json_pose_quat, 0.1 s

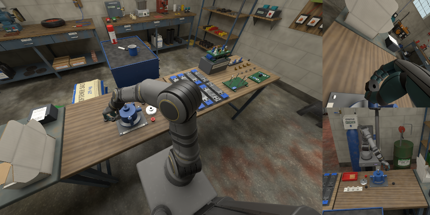R 440 224 129, -1 -1 -100, 54 84 -1, 23, tips 13 22 104, 20 57 105, 6 59 105. Base. Camera 8 125 659, 56 -28 -78, -45 -89 0
{"arm": {"position": [0.440, 0.224, 0.129], "rotation": [0.005, -0.283, -0.959, 0.005], "gripper": 0.023, "thumb": [0.013, 0.022, 0.104], "index": [0.020, 0.057, 0.105], "middle": [0.006, 0.059, 0.105]}, "base": [0.000, 0.000, 0.000]}

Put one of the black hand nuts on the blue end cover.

{"arm": {"position": [0.443, 0.188, 0.149], "rotation": [0.002, -0.025, -1.000, 0.002], "gripper": 0.009, "thumb": [0.014, 0.036, 0.100], "index": [0.019, 0.051, 0.103], "middle": [0.005, 0.052, 0.102]}}
